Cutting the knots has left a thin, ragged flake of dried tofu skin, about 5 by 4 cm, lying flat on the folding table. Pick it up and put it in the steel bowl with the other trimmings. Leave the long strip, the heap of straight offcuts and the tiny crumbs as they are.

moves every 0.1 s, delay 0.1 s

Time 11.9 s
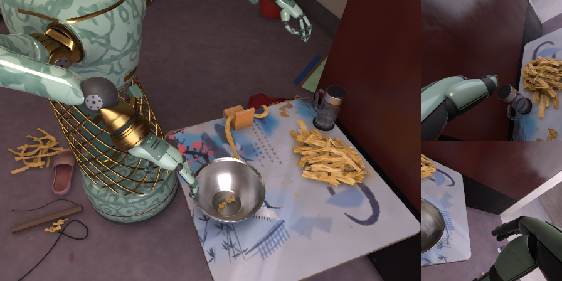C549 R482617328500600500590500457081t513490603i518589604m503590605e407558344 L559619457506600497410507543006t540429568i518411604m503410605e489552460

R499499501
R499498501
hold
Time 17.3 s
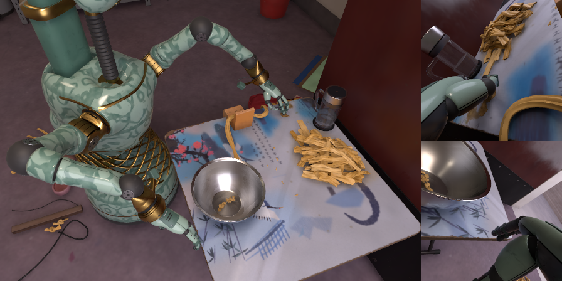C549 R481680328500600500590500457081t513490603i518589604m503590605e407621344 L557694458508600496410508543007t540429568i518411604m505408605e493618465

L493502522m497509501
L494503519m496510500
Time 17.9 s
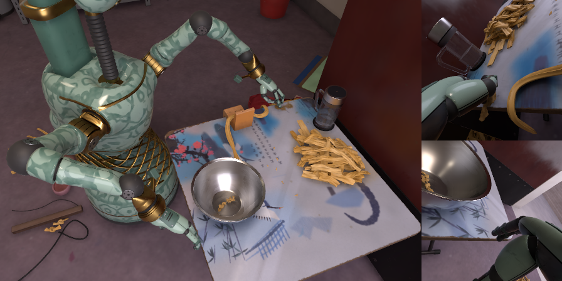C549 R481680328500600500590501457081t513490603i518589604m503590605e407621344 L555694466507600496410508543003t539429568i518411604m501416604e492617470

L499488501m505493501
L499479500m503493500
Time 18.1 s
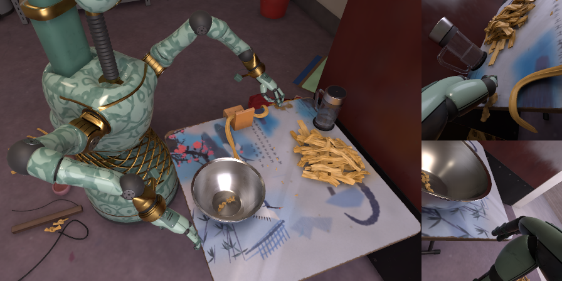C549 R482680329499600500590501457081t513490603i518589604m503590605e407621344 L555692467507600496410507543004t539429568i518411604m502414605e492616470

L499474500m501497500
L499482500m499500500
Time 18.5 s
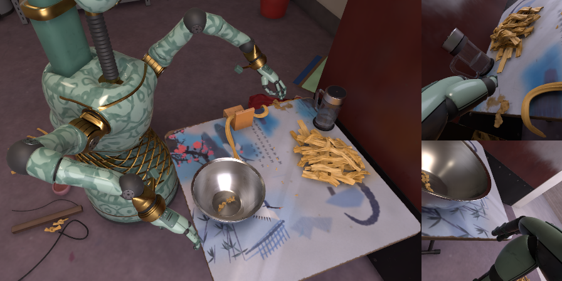C549 R481680328500600500590500457081t513490603i518589604m503590605e407621344 L555684466506600497410507543006t539429568i518411604m504410605e488613467

hold
Lt501500500
hold
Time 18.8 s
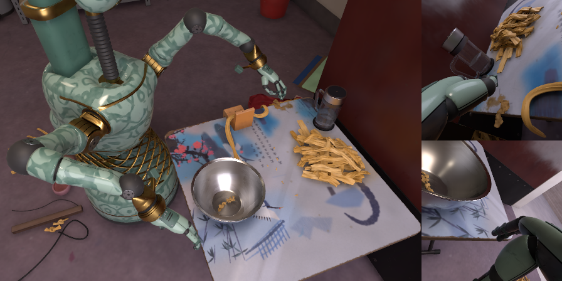C549 R481680328500600500590500457081t513490603i518589604m503590605e407621344 L555684466506600497410507543006t539429568i518411604m503410605e488613467

L500500503498502497500t503516518i500508501m500509500
L500501506494504492500t488538533i500512501m500513500e501499525
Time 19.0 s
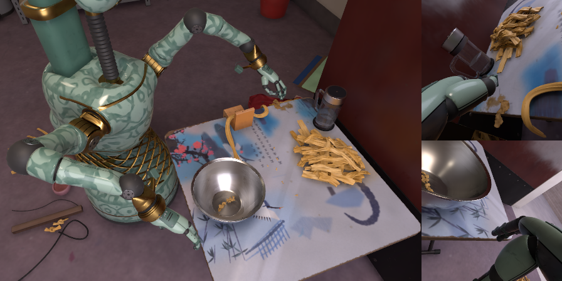C549 R481680328500600500590500457081t513490603i518589604m503590605e407621344 L555684466507600496410508544006t540429568i518411604m503410605e488613467

L499503508491506488500t471548533i500513501e500501537
L499503508490507487500i500511500m500512500e501505541
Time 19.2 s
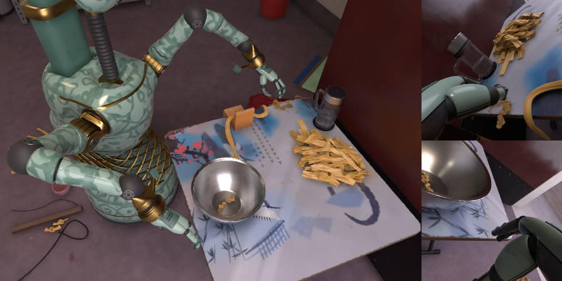C549 R481680328500600500590500457081t513490603i518589604m503590605e407621344 L555684468514599490413517546018t539451592i518421605m503420605e488613472

L499503508490507488500i500511500m500512500
L499503508490507488500t493517501i500510500m500512500
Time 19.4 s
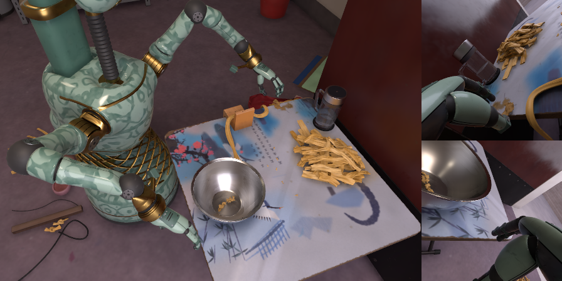C549 R481680329500600500590500457081t513490603i518589604m503590605e407621344 L556685469523596481418529549036t516475604i518427606m503426606e488613481

L500503508490507487500i500511500m500512500
L500503508491507487500t500504500m500510500
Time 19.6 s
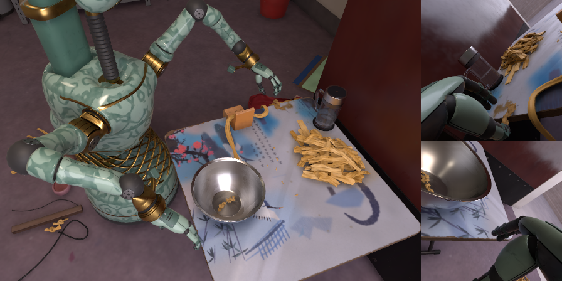C549 R481680329500600500590500457081t513490603i518589604m503590605e407621344 L556685471530591473424540550036t513482605i518434606m503433606e488616489

L500503508491507487500i500506500m500506500
L500504508490507487500t500496500i500504500m500504500
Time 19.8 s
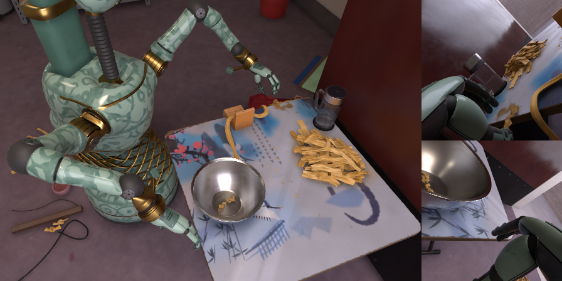C549 R481680329500600500590500457081t513490603i518589604m503590605e407621344 L556686472538586465431551551034t513486605i518439606m504440606e489620496

L500504508490507487500t500495500
L500504507490507487500t500498500m500501500
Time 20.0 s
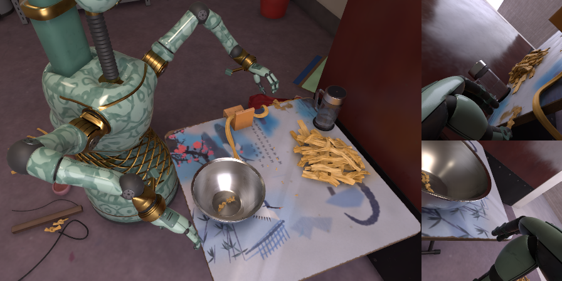C549 R481680329500600500590500457081t513490603i518589604m503590605e407621344 L557687474545577454442564550028t513483605i518442606m504442606e490628504

L501503507490507488500t500494499i500504499m500502499
L501503507490507488500t500497500i500500499m500500499
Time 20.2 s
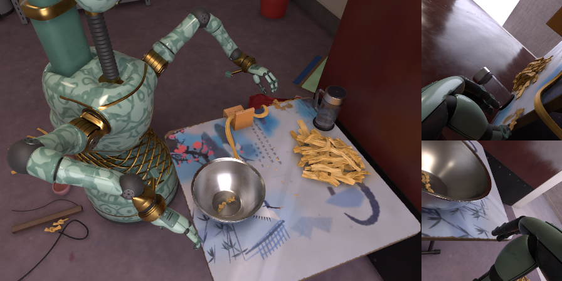C549 R481680329500600500590500457081t513490603i518589604m503590605e407621344 L557687475549570448448571548026t513482605i518442606m504442606e491631506

L500504506490506487500i500499500
L500506504490505487500m500499500
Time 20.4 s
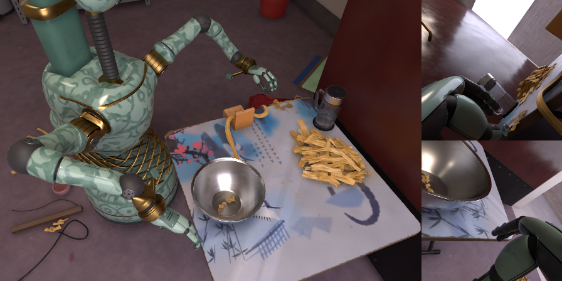C549 R481680329500600500590500457081t513490603i518589604m503590605e407621344 L557687476552561440458579545023t513479604i518444605m504443605e492638510

L502509502489504488500
L503513499487501489500e515538491
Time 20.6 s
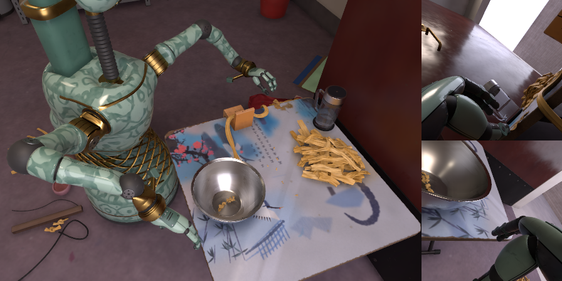C549 R481680329500600500590500457081t513490603i518589604m503590605e407621344 L558689477556548432470588538024t513479605i518442605m504443605e493650512

Re502501499 L504515495487500490500e518537481
L506516490488500490500
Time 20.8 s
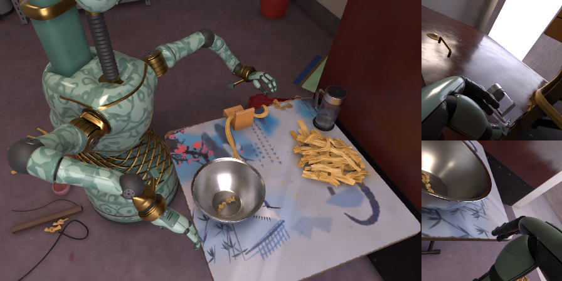C549 R481680329499600500590500457081t513490603i518589604m503590605e407621344 L559691477559539429475592530024t513479605i518442605m504442605e495653510

L507513488490500492500
L507507488
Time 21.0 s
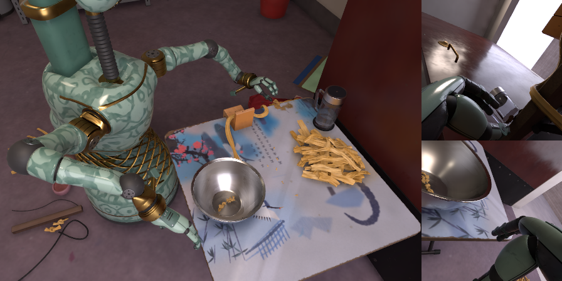C549 R482680329499600500590500457081t513490603i518589604m503590605e407621344 L561694473561526425484596521024t513479605i518442605m504442605e500665503

L507502489
L506500491
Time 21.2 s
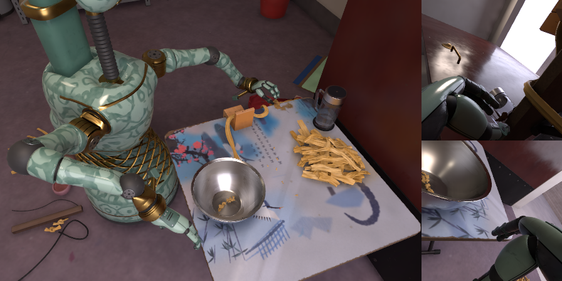C549 R481680329499600500590500457081t513490603i518589604m503590605e407621344 L563695471561525425484597520024t513479605i518442605m504442605e501667501

L504500494
L501500498
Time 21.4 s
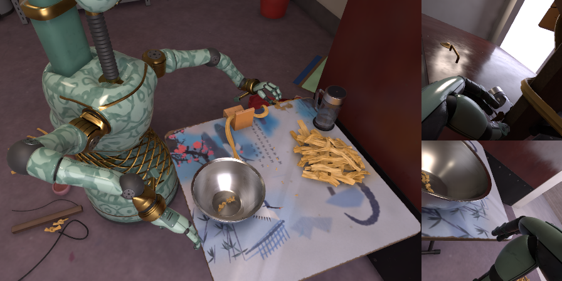C549 R481680329499600500590500457081t513490603i518589604m503590605e407621344 L564695470561526425484597520024t513479605i518442605m504442605e501668500

hold
hold
Lt500495500i500505500m500503501
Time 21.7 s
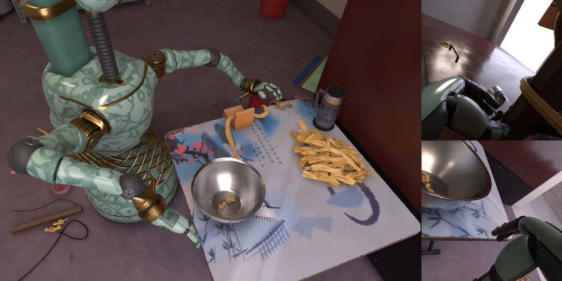C549 R481680329499600500590500457081t513490603i518589604m503590605e407621344 L564695470561526425484597520024t513479605i518442605m504442605e501668500

Lt500494500m500504501
Li500506500m500505500
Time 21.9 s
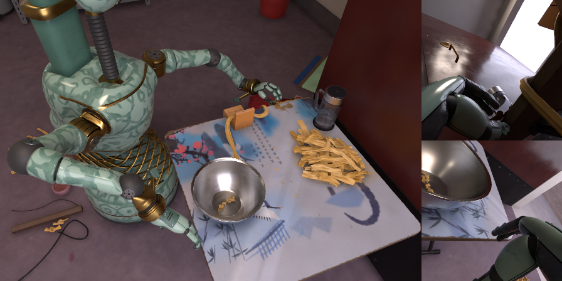C549 R481680329499600500590500457081t513490603i518589604m503590605e407621344 L564695470561526425484597520018t513475605i518445606m504445606e501668500

Lt500495500i500506500m500506500
Lt499495500i500506500m500506500
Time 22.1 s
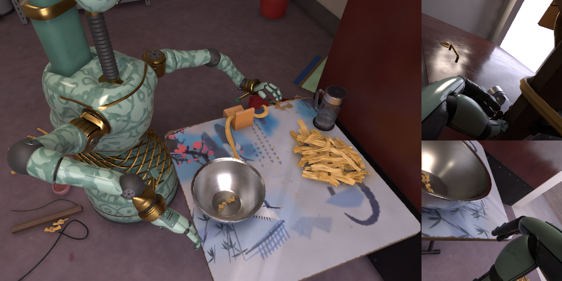C549 R481680329499600500590500457081t513490603i518589604m503590605e407621344 L564695470561526425484597520014t513473605i518448606m504447605e501668500

Lt499495500i500506500m500505500
Lt500494500i500506500m500506500
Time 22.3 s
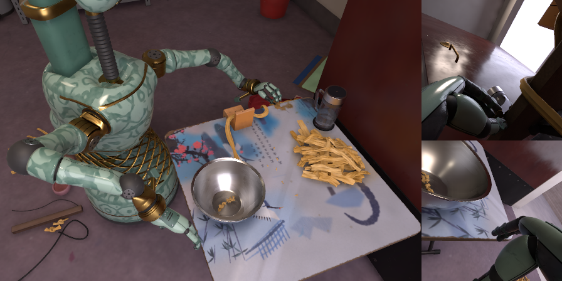C549 R481680329499600500590500457081t513490603i518589604m503590605e407621344 L564695470561526425484597520005t513470605i518452606m504451606e501668500

Lt500494500i500506500m500506500
Lm500504499
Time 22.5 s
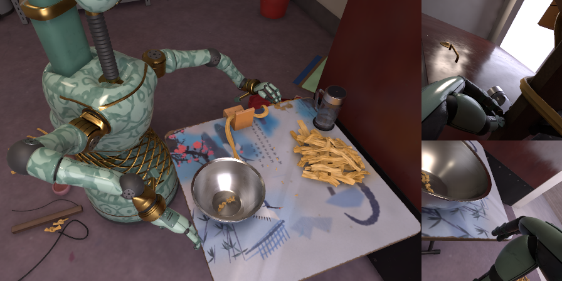C549 R481680329499600500590500457081t513490603i518589604m503590605e407621344 L564695470561526425484597520000t513467605i518454606m504455606e501668500

Lt500496498i500504498m500500499
Lt501492496i499507497m500500498
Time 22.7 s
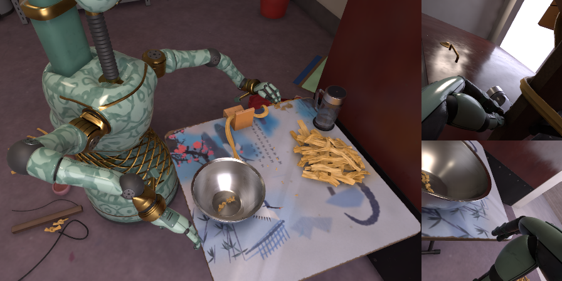C549 R481680329499600500590500457081t513490603i518589604m503590605e407621344 L564695470561526425484597520000t513467605i518455606m504456605e501668500

Lt501489495i499508496m500501498
Lt501490496
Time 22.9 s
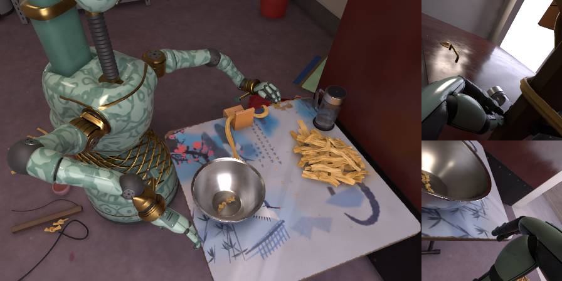C549 R481680329500600500590500457081t513490603i518589604m503590605e407621344 L564695470561526425484597520000t513466604i518455606m504456604e501668500

L499499500i499509497m500502500
L499496500
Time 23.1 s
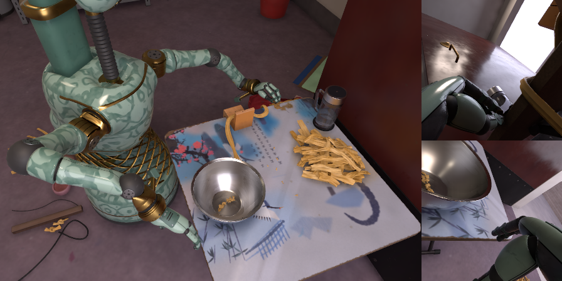C549 R481680329500600500590500457081t513490603i518589604m503590605e407621344 L564695470561526425484597520000t513465604i518455606m503456604e501668500

L500492500501500501500
L500487499503500502500
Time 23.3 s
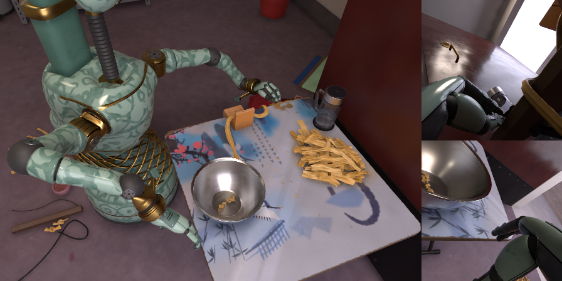C549 R481680329499600500590500457081t513490603i518589604m503590605e407621344 L564694470561527426483596521000t513465604i517456606m503456605e501665501

L500481498504500503500
L500476496507500505500
